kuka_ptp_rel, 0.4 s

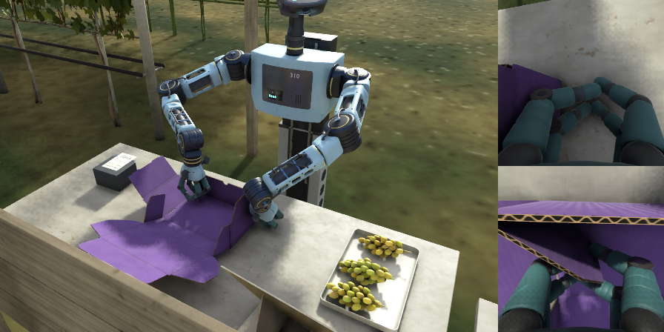R joints 67 44 -84 99 68 -80 -33, 485 -177 38, 8 0 -100, 2 100 0, 0, tips 15 4 125, 19 18 128, -19 2 123, -19 -8 126. L joints 81 16 -110 55 121 -87 -61, 456 99 28, -52 -13 -84, 4 98 -17, 0, tips 18 23 131, 19 13 112, -19 7 127, -19 22 131. Torso joints 697. Base. Camera 1341 542 856, -73 -42 -53, -49 87 -1

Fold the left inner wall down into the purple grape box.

R: PTP_REL {A1 0.02, A2 -0.22, A3 0.02, A4 -0.51, A5 0.14, A6 0.02, A7 -0.30}
L: PTP_REL {A1 -2.30, A2 -3.67, A3 0.22, A4 -7.45, A5 0.70, A6 -3.48, A7 -2.56}
L: SET_index({index_x 0.0, index_y -0.3, index_z -1.1})
